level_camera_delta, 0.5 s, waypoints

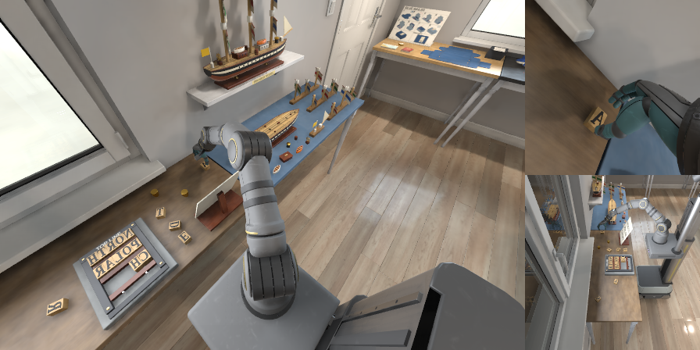R -272 642 638, 0 100 0, -75 0 67, 47, tips 13 10 105, 18 69 105, 4 69 105. Base. Head -48 50. Camera 697, 0 76 65, 100 0 0

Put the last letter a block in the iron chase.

R499530499500500500501t500500500i500500500m500500500 B500500500 E500500
